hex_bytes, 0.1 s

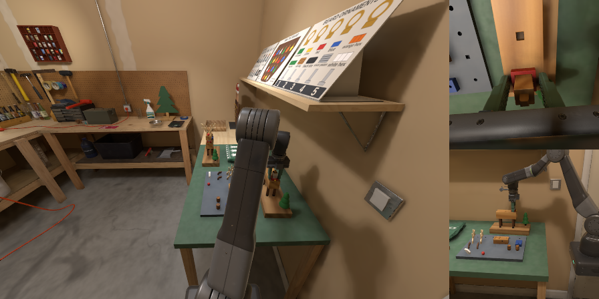R 270 513 649, 0 100 1, 100 0 -1, 42. Base. Camera 693, 0 47 88, 100 0 0

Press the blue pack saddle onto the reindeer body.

8007F57A6800800800909800800800
